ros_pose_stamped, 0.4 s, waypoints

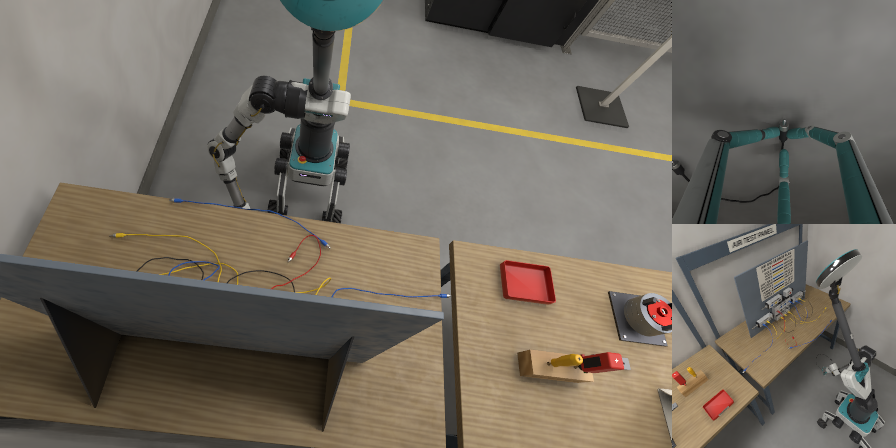R 533 -345 13, 33 -8 -94, 65 74 16, 22, tips 0 -13 199, 8 6 196, -25 15 199. Base. Camera 1214 26 1964, -45 7 -89, -10 99 13
pose: {position: {x: 0.5331, y: -0.3451, z: 0.0134}, orientation: {x: 0.357, y: 0.918, z: 0.023, w: 0.172}}
gripper: {position: 0.0224}
thumb: {thumb_x: 0.0000, thumb_y: -0.0132, thumb_z: 0.1985}
index: {index_x: 0.0083, index_y: 0.0065, index_z: 0.1960}
middle: {middle_x: -0.0252, middle_y: 0.0146, middle_z: 0.1995}
base: {forward: 0.0000, left: 0.0000, turn_left: 0.000}

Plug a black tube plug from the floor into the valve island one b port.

pose: {position: {x: 0.5345, y: -0.3441, z: 0.0117}, orientation: {x: 0.354, y: 0.919, z: 0.029, w: 0.170}}
gripper: {position: 0.0069}
thumb: {thumb_x: 0.0000, thumb_y: -0.0072, thumb_z: 0.1972}
index: {index_x: 0.0056, index_y: -0.0006, index_z: 0.1939}
middle: {middle_x: -0.0253, middle_y: 0.0146, middle_z: 0.1994}
base: {forward: -0.0005, left: 0.0000, turn_left: 0.000}
